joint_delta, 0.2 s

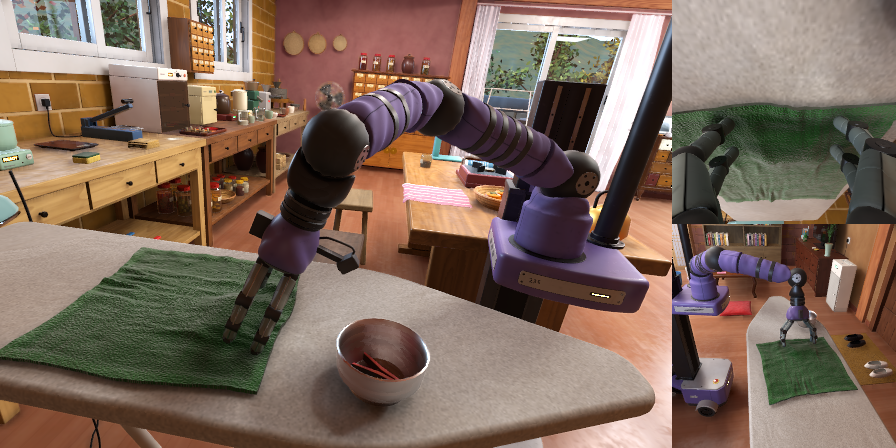R joints -118 -68 -115 61 -78 74 -17, 593 -458 901, 8 -34 -94, 98 22 0, 110, tips 19 -63 147, 18 63 146, -18 63 146, -18 -63 146. Torso joints 498. Camera 972 -243 1201, -89 -27 -36, -32 94 8

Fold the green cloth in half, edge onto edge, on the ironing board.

R524517514564525511537498t500500500i500498500m500500500r500500500
